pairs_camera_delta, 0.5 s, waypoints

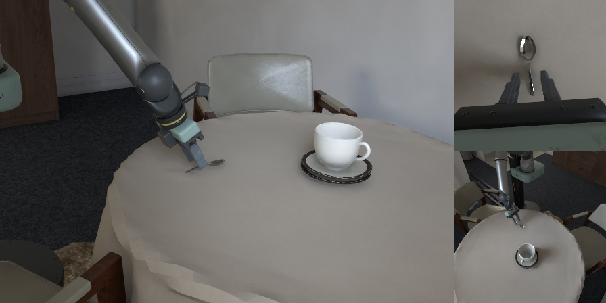R -71 18 1283, 35 71 61, 57 36 -74, 34. Base. Camera 1295, 3 -91 -41

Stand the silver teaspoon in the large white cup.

position x=+0 y=+11 z=+4 rotation rx=+0.0 ry=-0.4 rz=-0.5 grip=-8
